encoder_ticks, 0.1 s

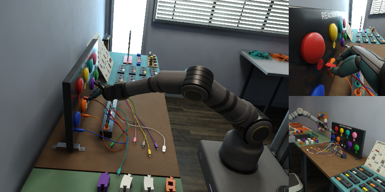R joints -10 53 -41 82 136 -6 -32, 659 -261 216, 76 -3 -65, -4 -100 0, 2, tips 14 29 104, 14 49 106, 6 37 55. Torso joints 587. Base. Camera 477 619 734, -6 -88 -48, -99 1 12
1940,2652,1578,2982,3594,1977,1689,2,14,29,104,14,49,106,6,37,55,587,0,0,2048

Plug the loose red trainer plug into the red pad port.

2038,2612,1723,2932,3575,1888,1567,0,14,33,103,14,45,104,6,37,55,587,0,0,2048
